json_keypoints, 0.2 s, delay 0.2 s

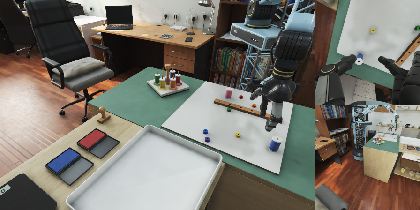R 472 685 912, 0 -1 -100, -41 -91 1, 62, tips 0 -44 176, 30 124 157, 0 42 178, -30 124 157. Base. Camera 1014 1182 1390, -19 -81 -56, -97 24 -2
{"arm": {"points": [471.8, 685.5, 1031.7, 488.6, 722.1, 911.4, 454.4, 647.1, 912.0], "thumb": [0.0, -44.0, 175.7], "index": [30.3, 124.4, 157.0], "middle": [0.0, 41.8, 178.0], "ring": [-30.3, 124.5, 157.2]}, "base": [0.0, 0.0, 0.000]}

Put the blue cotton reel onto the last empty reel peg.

{"arm": {"points": [446.4, 736.9, 1004.1, 463.7, 774.6, 884.1, 428.6, 699.2, 884.1], "thumb": [0.0, -43.6, 175.7], "index": [30.3, 124.7, 156.6], "middle": [0.0, 42.2, 178.0], "ring": [-30.3, 124.1, 157.9]}}
